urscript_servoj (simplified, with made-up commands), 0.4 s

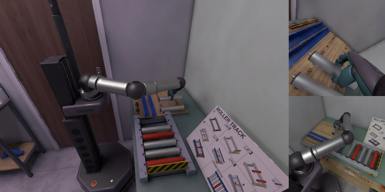R joints 34 87 76 61 -42 65 -75, 648 81 102, 0 4 -100, 1 100 4, 31, tips 15 24 124, 22 70 125, 5 70 125, -10 42 56, -22 41 51. Torso joints 734. Base. Camera 325 -833 745, 9 83 -55, 99 -13 -3
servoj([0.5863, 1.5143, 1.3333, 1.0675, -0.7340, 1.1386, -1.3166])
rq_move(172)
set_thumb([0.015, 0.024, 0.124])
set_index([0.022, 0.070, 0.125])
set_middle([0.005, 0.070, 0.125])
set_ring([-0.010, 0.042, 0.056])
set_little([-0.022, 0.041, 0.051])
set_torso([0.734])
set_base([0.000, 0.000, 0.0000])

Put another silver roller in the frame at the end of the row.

servoj([0.8244, 1.4528, 1.3538, 1.3015, -0.7242, 1.1544, -1.3294])
rq_move(212)
set_thumb([0.020, 0.067, 0.105])
set_index([0.021, 0.047, 0.117])
set_middle([0.005, 0.049, 0.116])
set_ring([-0.011, 0.042, 0.056])
set_little([-0.021, 0.041, 0.051])
set_base([0.000, 0.000, -0.0001])
